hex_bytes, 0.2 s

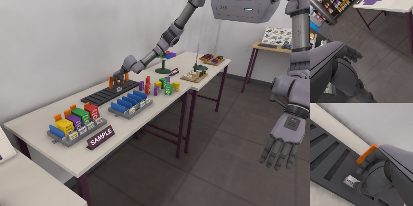R -245 596 1370, 0 100 0, -84 0 54, 19, tips 15 30 125, 22 64 126, 5 64 125, -11 40 66, -27 37 59. L 404 440 501, 0 100 0, 68 0 74, 96, tips 15 12 123, 26 -105 124, 5 -106 125, -16 -106 122, -40 -102 103. Base. Camera 660, 2 47 88, 100 -4 0

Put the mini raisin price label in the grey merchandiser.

8047FD8B2809802802CBB800800800800800800800800800800800800800800800800800800800800800000800800800800800800800800800800800800800800800800800800
